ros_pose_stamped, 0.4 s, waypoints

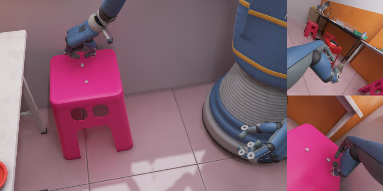R 493 -834 501, -12 -17 -98, 66 -75 5, 6, tips 30 52 176, 32 98 179, 11 70 120, -19 65 107. L 562 32 541, 31 -82 -48, -95 -32 -6, 19, tips 29 -44 176, 31 -106 178, 11 -71 119, -18 -65 107. Camera 1289 95 1573, -53 -37 -76, -56 83 -1
right_pose: {position: {x: 0.4931, y: -0.8340, z: 0.5008}, orientation: {x: 0.932, y: 0.347, z: -0.088, w: 0.059}}
right_gripper: {position: 0.0064}
right_thumb: {thumb_x: 0.0295, thumb_y: 0.0516, thumb_z: 0.1756}
right_index: {index_x: 0.0319, index_y: 0.0979, index_z: 0.1787}
right_middle: {middle_x: 0.0109, middle_y: 0.0700, middle_z: 0.1197}
right_ring: {ring_x: -0.0187, ring_y: 0.0646, ring_z: 0.1067}
left_pose: {position: {x: 0.5618, y: 0.0321, z: 0.5415}, orientation: {x: 0.691, y: -0.514, z: 0.428, w: 0.275}}
left_gripper: {position: 0.0187}
left_thumb: {thumb_x: 0.0293, thumb_y: -0.0437, thumb_z: 0.1762}
left_index: {index_x: 0.0309, index_y: -0.1059, index_z: 0.1784}
left_middle: {middle_x: 0.0110, middle_y: -0.0705, middle_z: 0.1194}
left_ring: {ring_x: -0.0184, ring_y: -0.0647, ring_z: 0.1067}

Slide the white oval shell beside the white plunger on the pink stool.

right_pose: {position: {x: 0.5124, y: -0.8270, z: 0.4694}, orientation: {x: 0.935, y: 0.355, z: 0.009, w: 0.019}}
right_thumb: {thumb_x: 0.0294, thumb_y: 0.0515, thumb_z: 0.1756}
right_index: {index_x: 0.0316, index_y: 0.0983, index_z: 0.1780}
right_middle: {middle_x: 0.0102, middle_y: 0.0700, middle_z: 0.1201}
right_ring: {ring_x: -0.0187, ring_y: 0.0645, ring_z: 0.1068}
left_pose: {position: {x: 0.5617, y: 0.0320, z: 0.5415}, orientation: {x: 0.690, y: -0.514, z: 0.428, w: 0.275}}
left_gripper: {position: 0.0185}
left_thumb: {thumb_x: 0.0292, thumb_y: -0.0440, thumb_z: 0.1761}
left_index: {index_x: 0.0301, index_y: -0.1062, index_z: 0.1785}
left_middle: {middle_x: 0.0110, middle_y: -0.0706, middle_z: 0.1195}
left_ring: {ring_x: -0.0183, ring_y: -0.0647, ring_z: 0.1073}
